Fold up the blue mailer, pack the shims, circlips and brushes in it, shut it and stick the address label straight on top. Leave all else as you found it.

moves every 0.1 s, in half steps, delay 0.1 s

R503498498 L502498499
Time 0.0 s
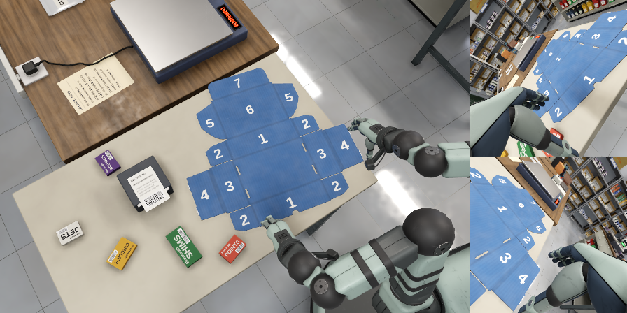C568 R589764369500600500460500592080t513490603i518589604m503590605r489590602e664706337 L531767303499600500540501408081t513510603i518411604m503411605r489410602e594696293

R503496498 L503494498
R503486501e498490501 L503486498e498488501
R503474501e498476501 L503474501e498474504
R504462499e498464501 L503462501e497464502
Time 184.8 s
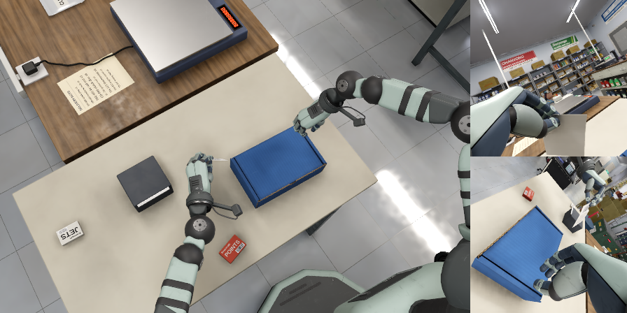C568 R554767380510599504407511466013t513527604i518552605m503553605r490554602e623686347 L489752353521567572541560432000t512464603i519457605m504456604r490459602e467710240

L587498537500476476500
L585500536498476475500
L584502537498476475500
L582504536500476476500t503492497m500506497e535510595
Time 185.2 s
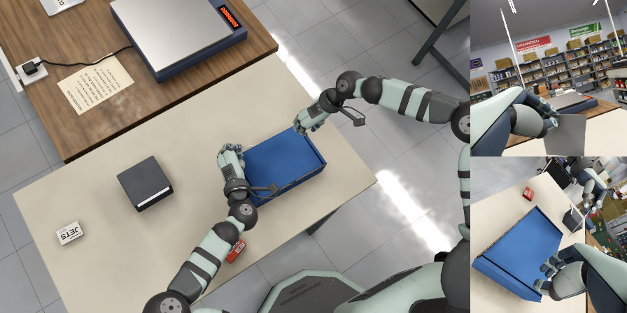C568 R554767380510599504407511466013t513527604i518552605m503553605r490554602e623686347 L508752361520564574564549441000t512464603i519457605m504456604r490459602e472707259

L579508536501478477500
L572508533500480479500
L559508529500482482500
L544508522500484484500
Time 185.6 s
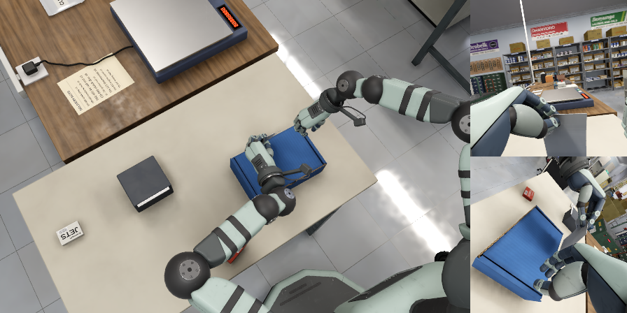C568 R555767380510599504407511466013t513527604i518552605m503553605r490554602e623686347 L524755369519560578579538451000t513464603i519457605m503457603r490459602e480721277

L526504512499490492500
hold
L503496497500500500500
hold
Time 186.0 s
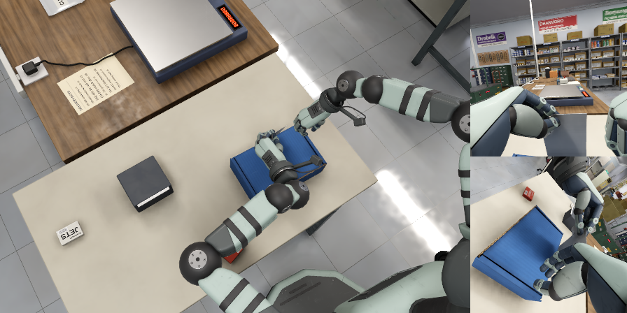C568 R555767380510599504407511466013t513527604i518552605m503553605r490554602e623686347 L527755371518560578582534455000t513464603i519457605m503457603r490459602e483729281

hold
L509502492508502506500
L516508485517502514500
L514512478524500518500
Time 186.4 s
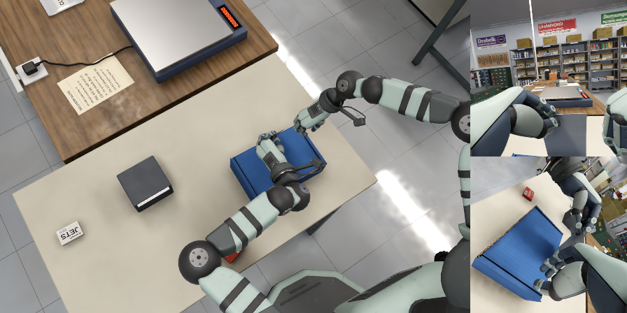C568 R554767380510599504407511466013t513527604i518552605m503553605r490554602e623686347 L529756370516556581580541456000t513464603i519457605m503457603r490459602e484720283

L509516477524500518500
L507522480515500516500
L506530484506500508500
L507532482
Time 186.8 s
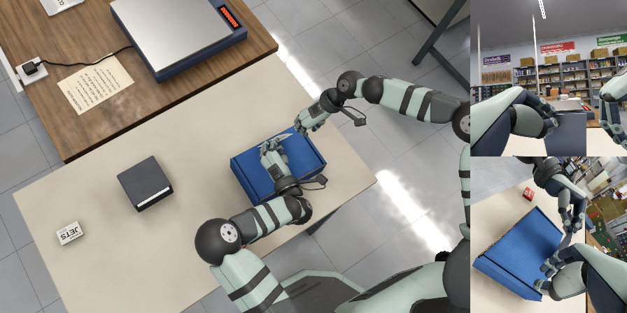C568 R555767380510599504407510466013t513527604i518552605m503553605r490554602e623686347 L530760366511546588575554462000t513465604i519457605m503457604r490459602e494707290

L511528475
L515524470i498509497m501506497
L517524470i498508497m501505497
L516526472
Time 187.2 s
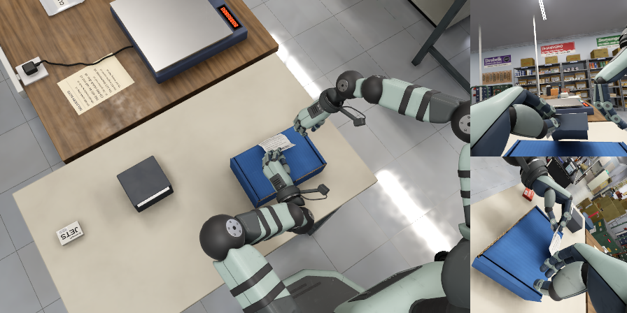C568 R554767380510599504407511465013t513527604i518552605m503553605r490554602e623686347 L533766361511546588575554462000t513465604i518458605m503459603r490459602e495711292

L515528476t503490496
L513530479
L511530481
L509524484
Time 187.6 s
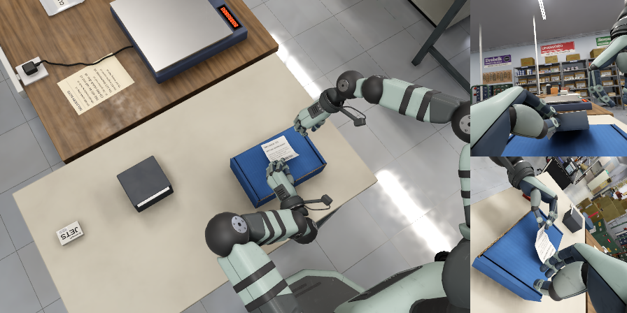C568 R555767380510599504407511466013t513527604i518552605m503553605r490554602e623686347 L536773357511546588575554462000t513465604i517458605m503459602r490459602e498715295

hold
hold
hold
hold
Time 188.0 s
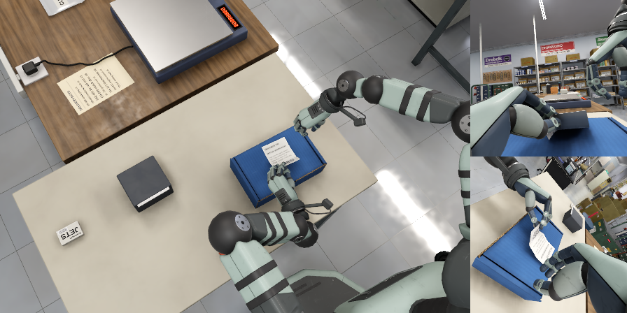C568 R555767380510599504407511466013t513527604i518552605m503553605r490554602e623686347 L536774356511546588575554462000t513465604i517458605m503459602r490459602e499716295

hold
L497500497t501490496
hold
hold
